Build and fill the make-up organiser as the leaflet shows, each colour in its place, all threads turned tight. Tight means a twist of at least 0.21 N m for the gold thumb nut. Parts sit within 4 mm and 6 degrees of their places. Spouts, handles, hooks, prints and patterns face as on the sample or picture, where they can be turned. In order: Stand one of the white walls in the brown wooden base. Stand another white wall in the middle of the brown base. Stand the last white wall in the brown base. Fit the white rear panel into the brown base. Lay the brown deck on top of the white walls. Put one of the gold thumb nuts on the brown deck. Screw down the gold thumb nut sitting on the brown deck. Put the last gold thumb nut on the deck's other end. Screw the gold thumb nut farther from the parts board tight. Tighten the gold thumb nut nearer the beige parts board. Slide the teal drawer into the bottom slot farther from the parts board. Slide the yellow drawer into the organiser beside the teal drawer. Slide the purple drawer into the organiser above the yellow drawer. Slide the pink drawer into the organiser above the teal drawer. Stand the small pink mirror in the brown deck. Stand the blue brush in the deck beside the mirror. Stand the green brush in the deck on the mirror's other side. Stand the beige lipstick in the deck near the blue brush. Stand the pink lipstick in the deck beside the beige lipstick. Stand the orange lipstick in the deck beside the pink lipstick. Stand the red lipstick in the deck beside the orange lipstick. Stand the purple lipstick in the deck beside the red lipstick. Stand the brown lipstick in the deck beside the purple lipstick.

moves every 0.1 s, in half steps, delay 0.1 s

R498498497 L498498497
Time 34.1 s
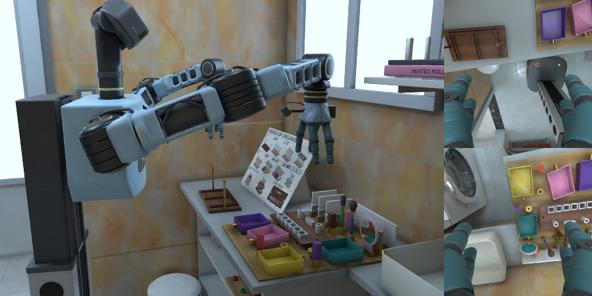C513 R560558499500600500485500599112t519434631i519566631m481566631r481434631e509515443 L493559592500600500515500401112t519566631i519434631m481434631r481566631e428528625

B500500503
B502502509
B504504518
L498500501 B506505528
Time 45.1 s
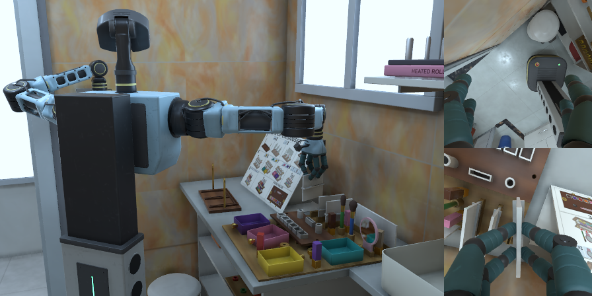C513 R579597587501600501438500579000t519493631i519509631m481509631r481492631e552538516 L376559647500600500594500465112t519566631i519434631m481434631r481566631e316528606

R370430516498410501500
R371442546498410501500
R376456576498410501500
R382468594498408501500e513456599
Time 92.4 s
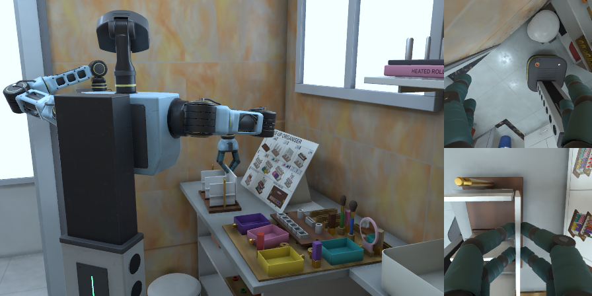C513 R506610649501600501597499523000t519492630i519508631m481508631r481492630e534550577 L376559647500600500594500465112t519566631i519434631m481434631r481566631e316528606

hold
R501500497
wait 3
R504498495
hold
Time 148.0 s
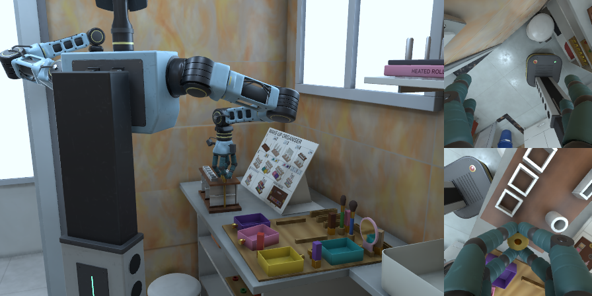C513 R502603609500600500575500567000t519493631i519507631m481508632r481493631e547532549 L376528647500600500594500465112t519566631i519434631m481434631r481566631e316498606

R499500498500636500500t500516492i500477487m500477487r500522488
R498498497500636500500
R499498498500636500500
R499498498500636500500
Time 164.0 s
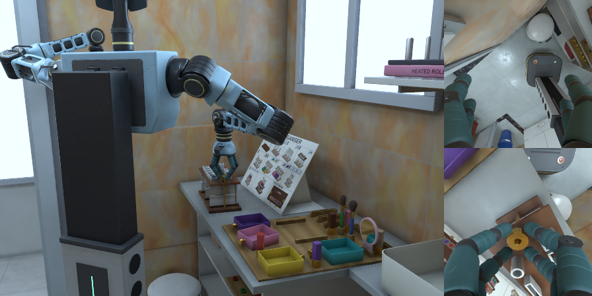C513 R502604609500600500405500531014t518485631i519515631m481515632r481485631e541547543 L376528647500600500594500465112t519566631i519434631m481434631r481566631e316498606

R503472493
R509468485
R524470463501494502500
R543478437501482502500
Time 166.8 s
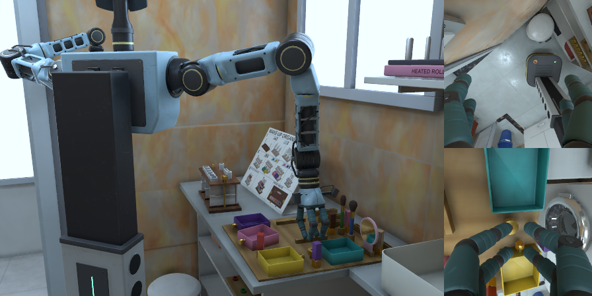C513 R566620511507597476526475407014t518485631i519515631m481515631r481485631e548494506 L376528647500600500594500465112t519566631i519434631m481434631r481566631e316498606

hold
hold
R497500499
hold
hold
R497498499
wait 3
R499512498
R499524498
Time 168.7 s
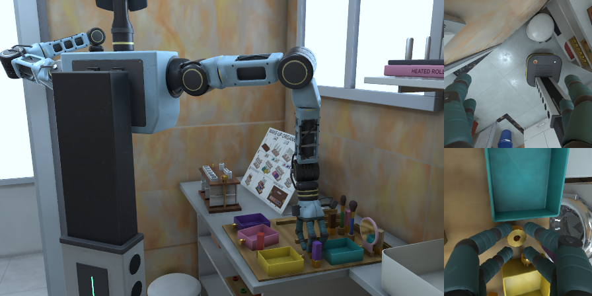C513 R565630512507597476526475407014t518485631i519515631m481515631r481485631e549503507 L376528647500600500594500465112t519566631i519434631m481434631r481566631e316498606

hold
hold
hold
Rt500505500i500494500m500494500r500505500
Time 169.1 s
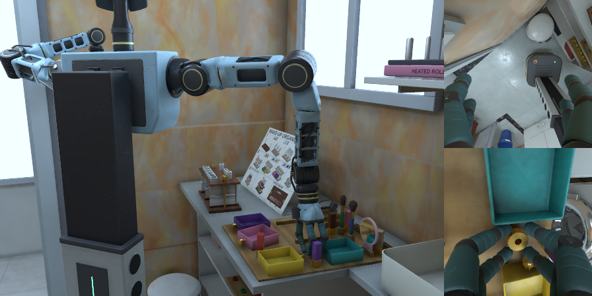C513 R565631512507597476526475407014t518485631i519515631m481515631r481485631e550505507 L376528647500600500594500465112t519566631i519434631m481434631r481566631e316498606

hold
Rt500505500i500494500m500494500r500505500
Rt500505500i500494500m500494500r500505500
Rt500505500i500494500m500494500r500505500
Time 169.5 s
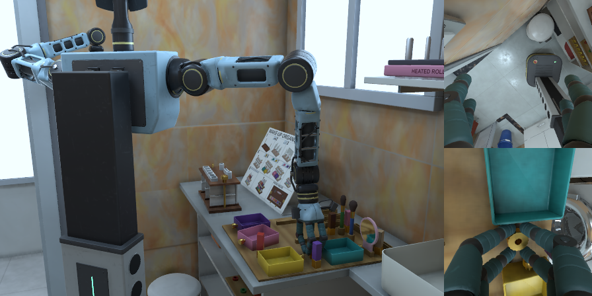C513 R565631512507597476526475407003t518490631i519509631m481509632r481490631e550505507 L376528647500600500594500465112t519566631i519434631m481434631r481566631e316498606

Rt500505500r500505500
Rt500504498i500493497m500493497r500506497
Rt500508497i500487494m500487494r500512495
Rt500511495i500482491m500482491r500517492
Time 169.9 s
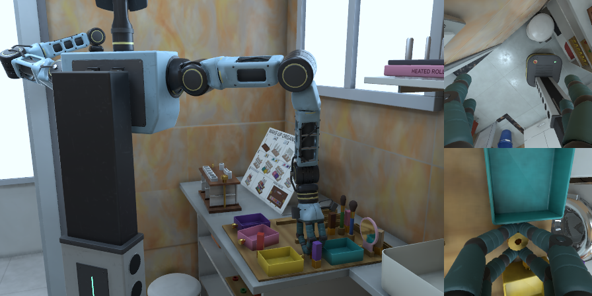C513 R565631512507597476526475407000t519493631i519507632m481506632r481493631e550505507 L376528647500600500594500465112t519566631i519434631m481434631r481566631e316498606

hold
hold
Rt499507497i500488494m500489494r500511494
hold
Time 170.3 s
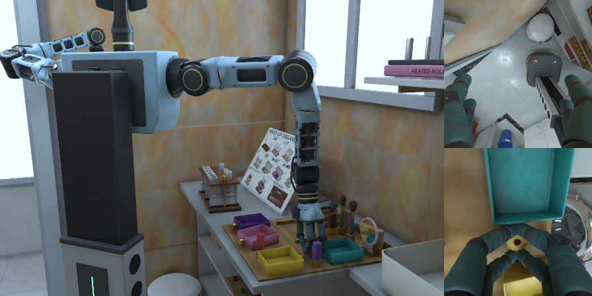C513 R565631512507597476526475407000t519497630i519503630m481502630r481496630e550505507 L376528647500600500594500465112t519566631i519434631m481434631r481566631e316498606

Rt499506497i500489495r500511495
hold
R499492498m500490495r500510495
R499480498i500490494
R497466502499498498500
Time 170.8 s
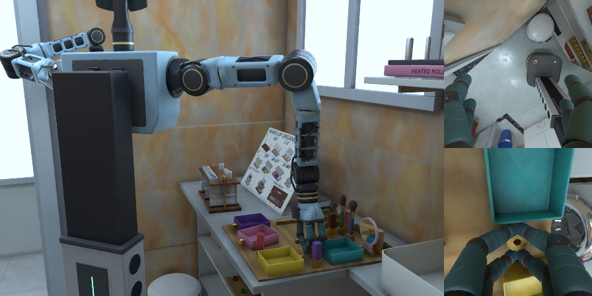C513 R565631512507597476526475407000t519497630i519503631m481502630r481496630e550505507 L376528647500600500594500465112t519566631i519434631m481434631r481566631e316498606

R494458509499494498500i500489494
R484454527500484500500t499507497i500488494m500489494r500511494
R472454553500470500500r500512494
R460456582500454500500
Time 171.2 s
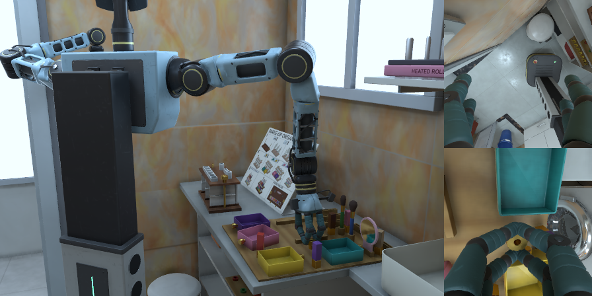C513 R564624514509597477531475408000t519497630i519503630m481502630r481496630e549499506 L376528647500600500594500465112t519566631i519434631m481434631r481566631e316498606

R449456610500438500500t499506497i500489495m500490495r500511495
R439456628500430500500
R436454638500426500500
R435456640500426500500i500490495m500491495r500510495
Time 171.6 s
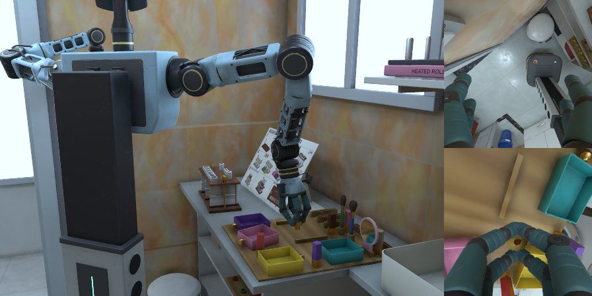C513 R556616533517597481561474425000t519497630i519503631m481502630r481496630e548496507 L376528647500600500594500465112t519566631i519434631m481434631r481566631e316498606

R435456640501424502500
R433458642501424502500
R432458640501424502500
R431456638502424499500
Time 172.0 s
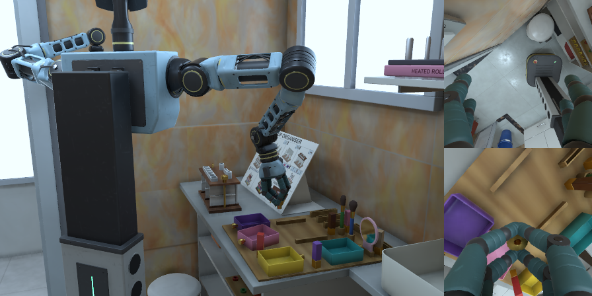C513 R545609558523597490588475459000t519497630i519503631m481502630r481496630e550504509 L376528647500600500594500465112t519566631i519434631m481434631r481566631e316498606

R431456638502426499500
R431456638502426499500
R430458636500426500500e491608572
R428460638500424500500
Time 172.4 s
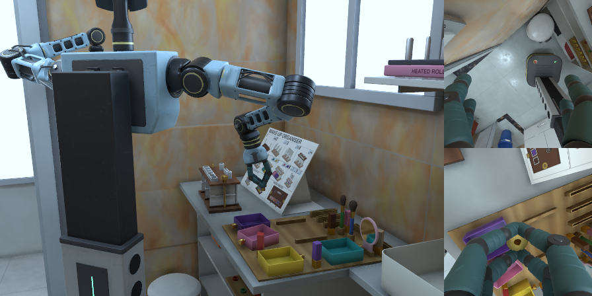C513 R534602582525597501597475501000t519497630i519503631m481502630r481496630e551522515 L376528647500600500594500465112t519566631i519434631m481434631r481566631e316498606

R428462638500424500500
R427464639501424502500
R424468638501424502500
R423472636503424501500
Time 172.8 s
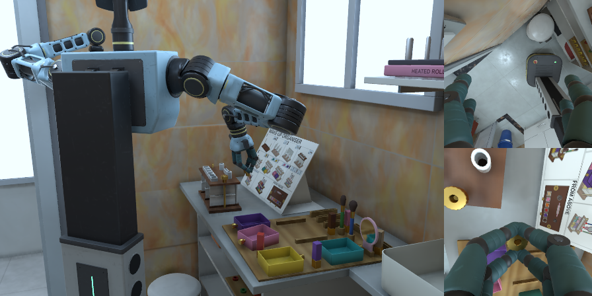C513 R522595607522597511587475543000t519497630i519503631m481502630r481496630e548538531 L376528647500600500594500465112t519566631i519434631m481434631r481566631e316498606

R420478636502422499500
R420482636502424499500
R419486637502424499500
R419490637503424501500
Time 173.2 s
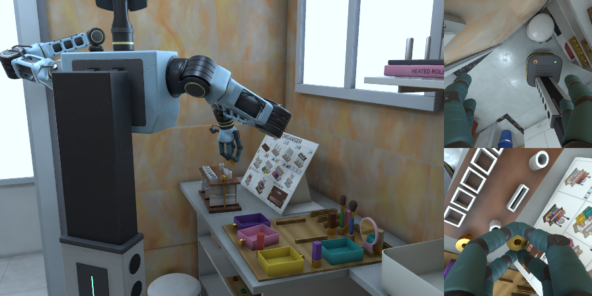C513 R508592631515597519560476576000t519497630i519503631m481502630r481496630e540544552 L376528647500600500594500465112t519566631i519434631m481434631r481566631e316498606

R419496637501424502500
R425506628501428502500
R434518613503434501500
R450526586503446501500
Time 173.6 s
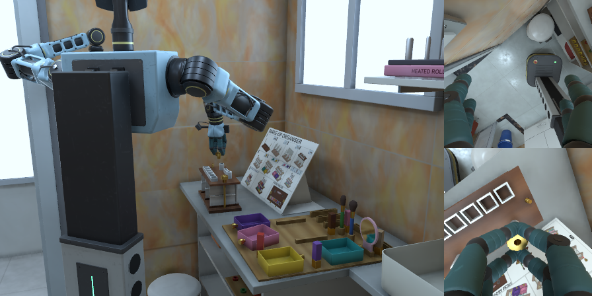C513 R495592654506597523522477595000t519497630i519503631m481502630r481496630e529542572 L376528647500600500594500465112t519566631i519434631m481434631r481566631e316498606

R469532555504462502500
R487528527503478501500m500490495
hold
hold
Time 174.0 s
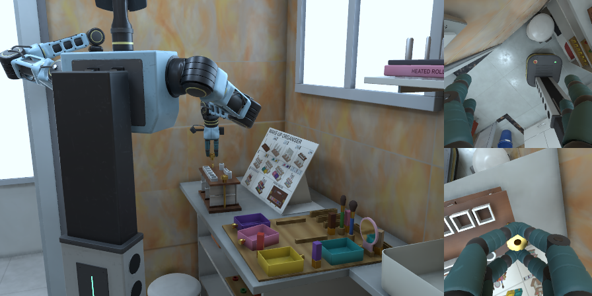C513 R489596664500597524500476597000t519497630i519503631m481502630r481496630e520540581 L376529647500600500594500465112t519566631i519434631m481434631r481566631e316498606

hold
R502502496501500502500
hold
hold
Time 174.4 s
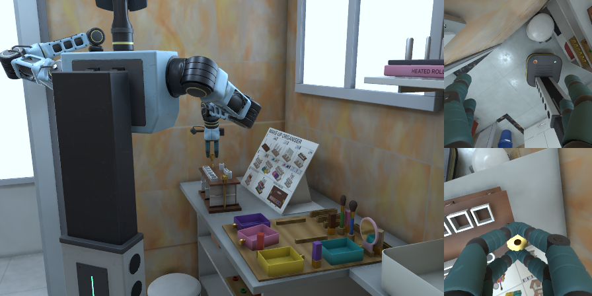C513 R489597664500597524500476597000t519497630i519503631m481502630r481496630e520541581 L376528647500600500594500465112t519566631i519434631m481434631r481566631e316498606

hold
R503498493492500503500
R502498492486498504500
R502502492488498503500
R501508494
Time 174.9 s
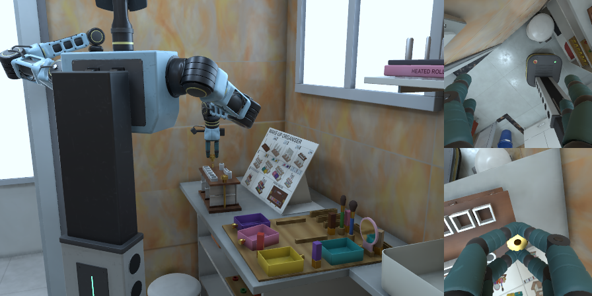C513 R489597664499598521500479598000t519497630i519503631m481502630r481496630e519540581 L376528647500600500594500465112t519566631i519434631m481434631r481566631e316498606

R502510496497500499500
R501512497
R501512497
R501514497
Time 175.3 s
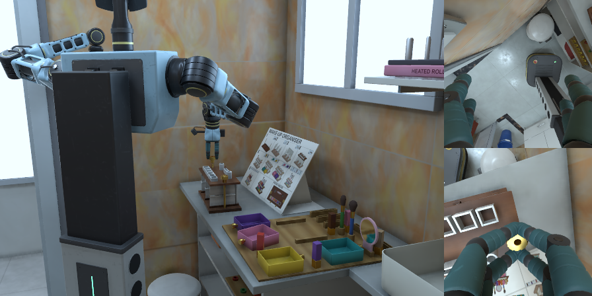C513 R489599664498598518499482598000t519497630i519503631m481502630r481496630e518540582 L376528647500600500594500465112t519566631i519434631m481434631r481566631e316498606

R502512496
R502514496
R501512497
R501512497
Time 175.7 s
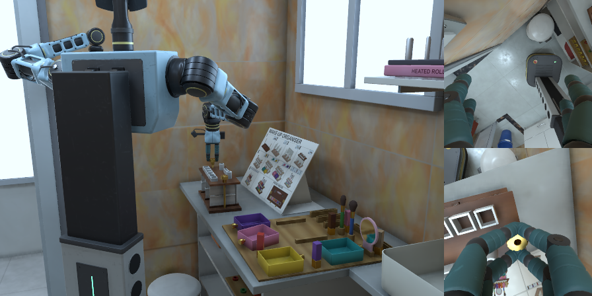C513 R489601663498598518499482598000t519497630i519503631m481502630r481496630e517541582 L376528647500600500594500465112t519566631i519434631m481434631r481566631e316498606

R501512497e490510499
R502512496
R501508497i500489494
R501498497i500488494m500489494r500511495
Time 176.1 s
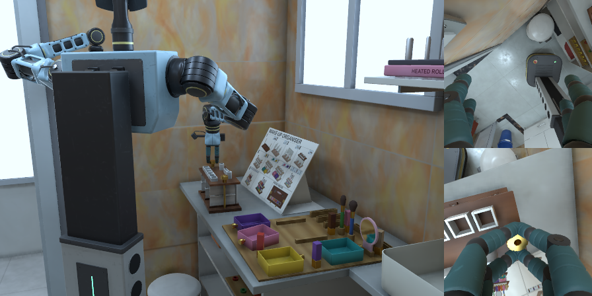C513 R489603664498598518499482598000t519497630i519503631m481502630r481497630e516542582 L376528647500600500594500465112t519566631i519434631m481434631r481566631e316498606

hold
Rt499506497m500488494r500511494
Rr500511494
hold
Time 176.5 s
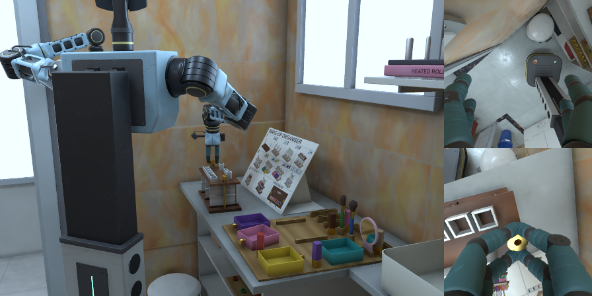C513 R489603664498598518499482598000t519497630i519503631m481502630r481497630e516542582 L376529647500600500594500465112t519566631i519434631m481434631r481566631e316498606

hold
Rt499505498i500490495m500491495r500509496
Rt499498499i500499497m500499498r500501498
Rt499490501i500508500m500509500r500492500
Rt499488502i500512501m500512501r500489501
Rt499488501i500513501m500513501r500488501
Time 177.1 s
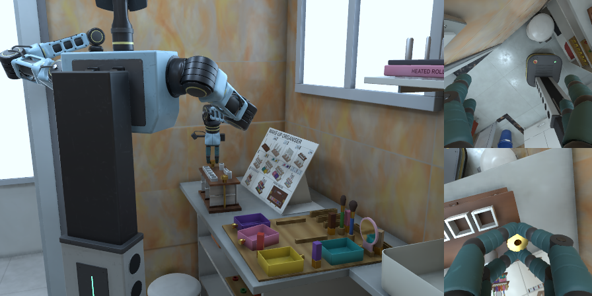C513 R489603664498598518499482598000t519492630i519506630m481506630r481494630e516542582 L376528647500600500594500465112t519566631i519434631m481434631r481566631e316498606

Rt500493501i500510501m500510501r500490502
Rt500498500i500503500m500504500r500496500
Rt500501500m500501500r500499500
R502498499496500500500m500499500r500501500
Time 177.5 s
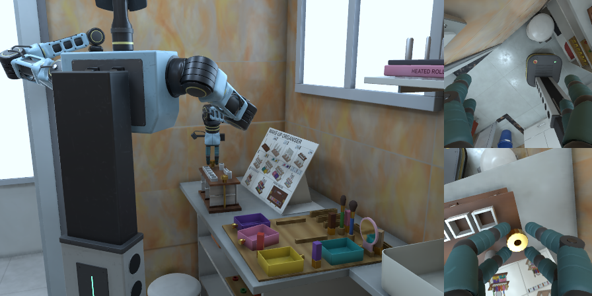C513 R489603664498598518499482598017t518483631i519517631m481517631r481483631e516542582 L376528647500600500594500465112t519566631i519434631m481434631r481566631e316498606

R502498499486500500500i500499500
R500496500477500498500m500499500r500501500
R500496500472500497500
R499496498476500496500
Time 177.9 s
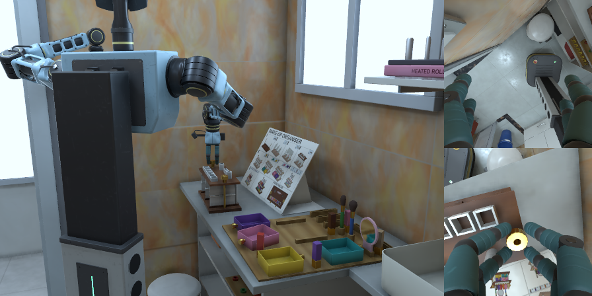C513 R489603664499600509499491600015t518485631i519516631m481516631r481484631e513540585 L376528647500600500594500465112t519566631i519434631m481434631r481566631e316498606

R501496497
R502496496494500499500
hold
hold
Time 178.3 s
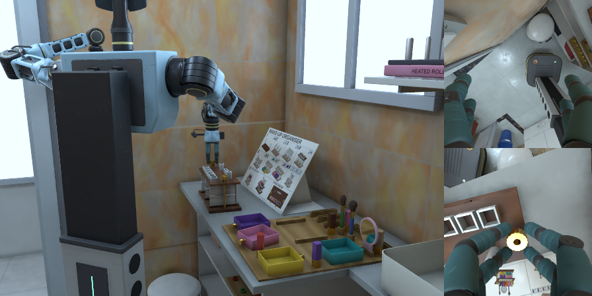C513 R489603664500600500499500600015t518485631i519515631m481515631r481484631e507537589 L376529647500600500594500465112t519566631i519434631m481434631r481566631e316498606

hold
hold
hold
hold
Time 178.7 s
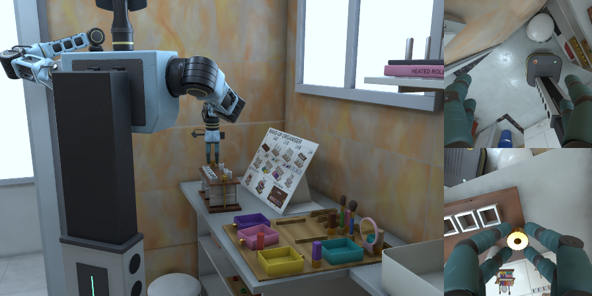C513 R489603664500600500499500600015t518485631i519515631m481515631r481484631e506537589 L376528647500600500594500465112t519566631i519434631m481434631r481566631e316498606

R501498494
hold
hold
hold
hold
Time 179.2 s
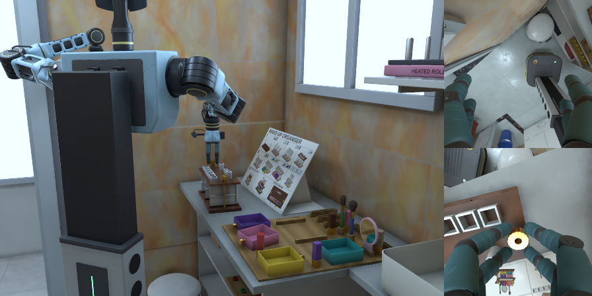C513 R489603664500600500499500600015t518485631i519515631m481515631r481484631e507537589 L376528647500600500594500465112t519566631i519434631m481434631r481566631e316498606

R502498496500504500500t500505500i500495500m500495500r500505500
R502498496500510500500
R502498496500518500500t500505500i500495500m500495500r500505500
R501498497500532500500t500505500i500495500m500495500r500505500
R501500497500566500500t500505500i500494500m500495500r500505500
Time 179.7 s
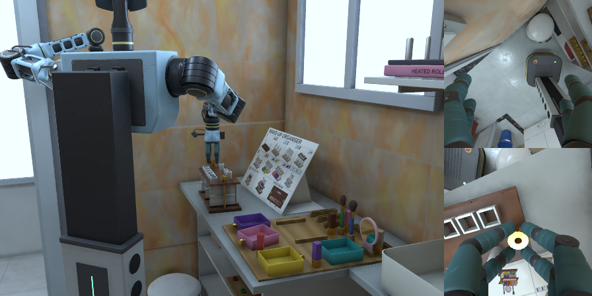C513 R489602664500600500506500600006t518489631i519511631m481511631r481489631e507537589 L376528647500600500594500465112t519566631i519434631m481434631r481566631e316498606

R502500496500600500500t500505500i500494500m500495500r500505500
R502500496501624502500t500502499i500498499m500499499r500501499
R502500496501634502500t500507496i500491495m500491495r500509495
R502500496500636500500t500512493i500483490m500483490r500516491
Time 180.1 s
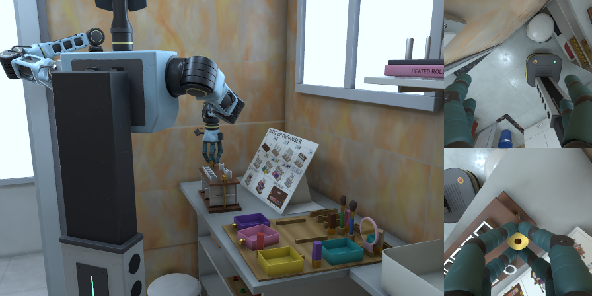C513 R489603664500600500559500581000t519492632i519508632m481508631r481492631e506538589 L376528647500600500594500465112t519566631i519434631m481434631r481566631e316498606

R502498496500638500500t500514492i500479487m500479488r500520488
R502498496500638500500i500480489
R501496494500638500500e489512498
R501496494500636500500r500518490
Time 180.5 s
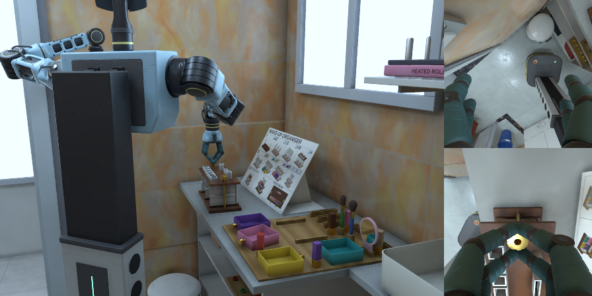C513 R489603664500600500599500513000t519494630i519505630m481506630r481495629e506539589 L376529647500600500594500465112t519566631i519434631m481434631r481566631e316498606

R501498494500636500500
R502498496500638500500
R501498497500638500500
R501496497500638500500
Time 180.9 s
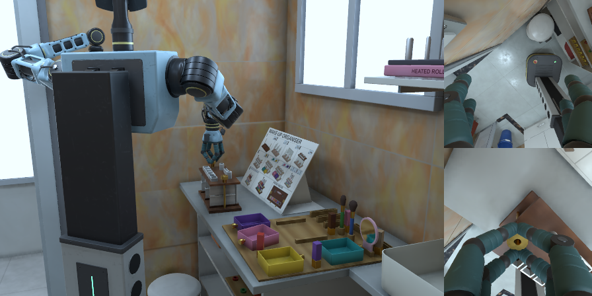C513 R489603663500600500578500437000t519494630i519505630m481504629r481497628e504541588 L376528647500600500594500465112t519566631i519434631m481434631r481566631e316498606

R501498497500638500500m500483490e483510499
R502498496500638500500
R501498497500638500500
R502498496500636500500
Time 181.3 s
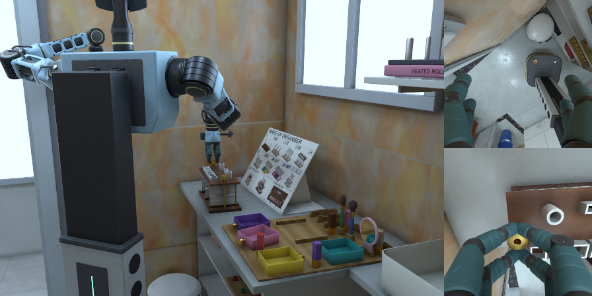C513 R489603664499600500508500400000t519494630i519505630m481504629r481497628e502543588 L376529647500600500594500465112t519566631i519434631m481434631r481566631e316498606

R502498496500636500500e497496502
R502498496500638500500
R502498496500638500500
R501498494500638500500e499496503
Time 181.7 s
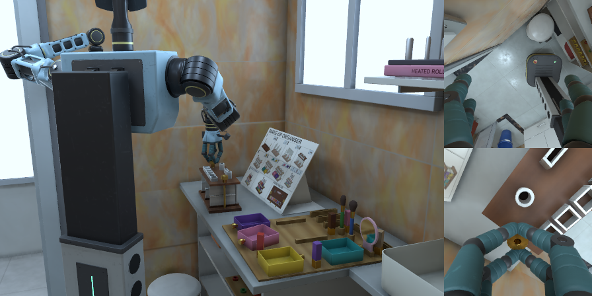C513 R489603664500600500434500425000t519494630i519505630m481504629r481497628e501543587 L376528647500600500594500465112t519566631i519434631m481434631r481566631e316498606

R501498494500638500500
R501498494501638502500
R501498494501638502500e500496504
R501498494499638503500
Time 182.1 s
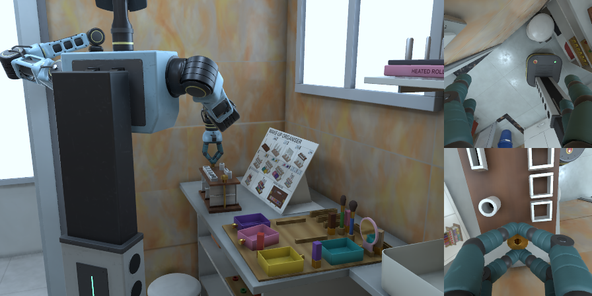C513 R489603664500600501400500497000t519494630i519505630m481504629r481498628e501544587 L376529647500600500594500465112t519566631i519434631m481434631r481566631e316498606

R501498494498638501500
R501498494498636501500
R501498494500630500500
R501498494500592500500
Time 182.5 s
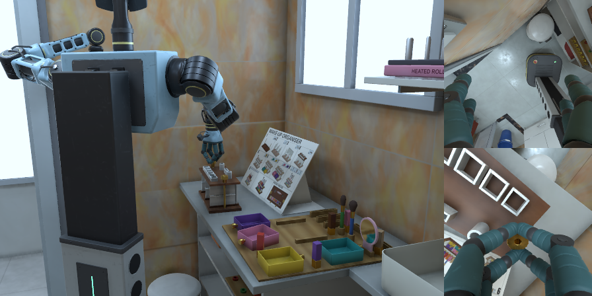C513 R489603664500600500428500570000t519494630i519505630m481505629r481498628e501544588 L376529647500600500594500465112t519566631i519434631m481434631r481566631e316498606

R500498493500550500500
hold
hold
hold
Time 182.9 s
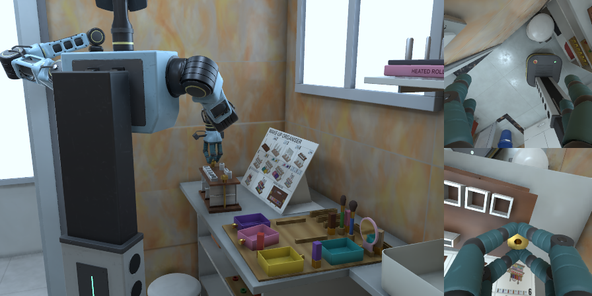C513 R489603664500600500454500589000t519494630i519505630m481505629r481498628e500544587 L376529647500600500594500465112t519566631i519434631m481434631r481566631e316498606

hold
R501498494501492502500t499510495i500484491m500484491r500513493
R501498494501480502500t499503498i500494496m500494496r500503498
R501498494500444500500t500494501i500505500m500506501r500491502
R500496496500404500500t500491501i500509501m500511502r500487503
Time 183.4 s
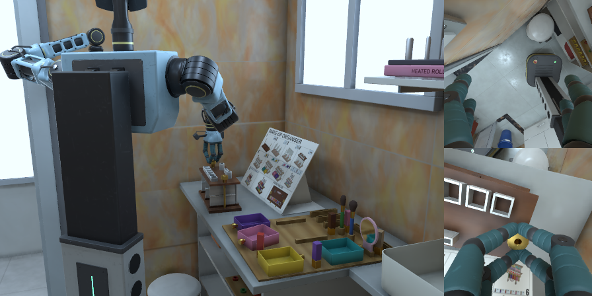C513 R489603664499600500448499585000t519494630i519506630m481504629r481497628e500544587 L376529647500600500594500465112t519566631i519434631m481434631r481566631e316498606

R500496496500376500500t500491502i500509502m500513503r500486503
R500498496500364500500i500507501m500511502r500489502
R501500494502362499500i500503501r500496501
R502498496502362499500i500501500m500501500r500501500
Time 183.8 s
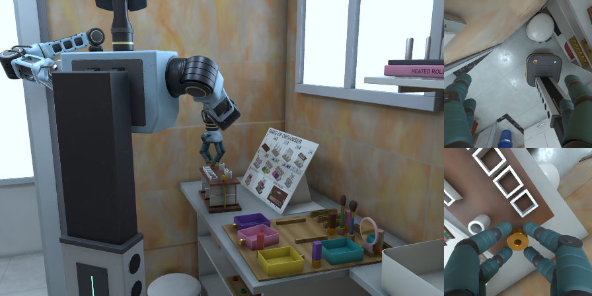C513 R489603663500600500405500532014t519485631i519515631m481516631r481483631e502543588 L376528647500600500594500465112t519566631i519434631m481434631r481566631e316498606

R502498496500362500500t500500499m500498500r500502500
R501498497500362500500e499490506
R501498497500364500500
R501498497500362500500
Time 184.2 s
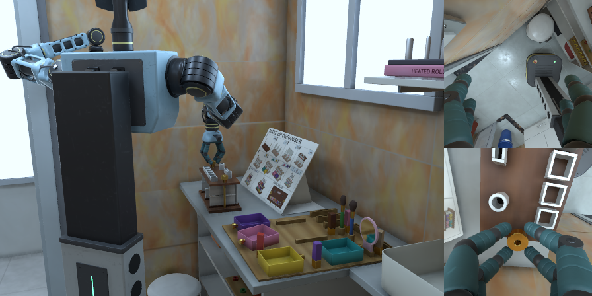C513 R489603663500600500412500453015t519485631i519515631m481516631r481485631e504541588 L376528647500600500594500465112t519566631i519434631m481434631r481566631e316498606

R502498496500362500500
R502498496500362500500t500500501
R502498496500362500500
R501498497502362499500
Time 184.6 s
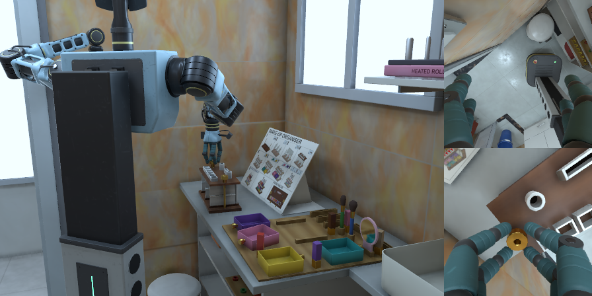C513 R489603663500600500473500404015t519484631i519515631m481515631r481485631e505539589 L376529647500600500594500465112t519566631i519434631m481434631r481566631e316498606

R501498497501362502500
R500500496500362500500
R502498496500362500500
R502498496502362499500
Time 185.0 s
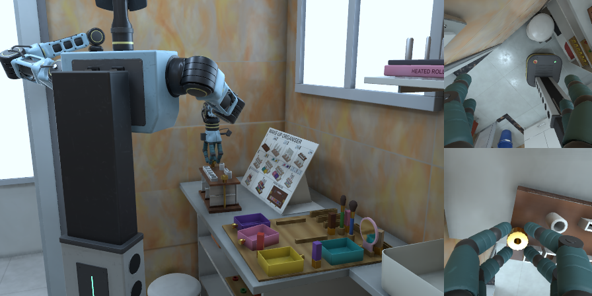C513 R489603663500600500552500415015t519485631i519515631m481515631r481485631e506537589 L376528647500600500594500465112t519566631i519434631m481434631r481566631e316498606

R502498496501362502500e501496502
R501498497500362500500
R501498497500362500500
R501498497500362500500
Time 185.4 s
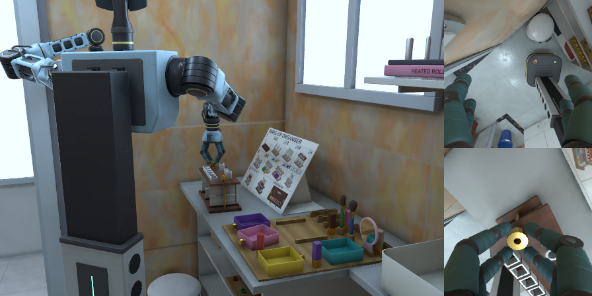C513 R489603663500600500598500479015t519485631i519515631m481515631r481485631e507536589 L376528647500600500594500465112t519566631i519434631m481434631r481566631e316498606

R502498496500362500500
R501500494500364500500
R501498497501364502500
R502498496500362500500
